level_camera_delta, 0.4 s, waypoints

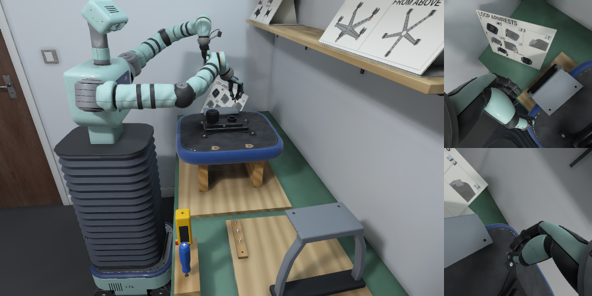R 63 419 1257, -1 100 -1, 90 1 44, 6, tips 13 30 105, 20 48 105, 5 48 106. L -73 315 1417, 8 73 -67, 9 -68 -73, 52, tips 12 -7 104, 18 -72 105, 3 -71 105. Base. Camera 767, 0 48 88, 100 0 0

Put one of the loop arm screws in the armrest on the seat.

R500552553501474499498t500502499i500499500m500500500 L500500500500500500499t500500500i500500500 B500500500
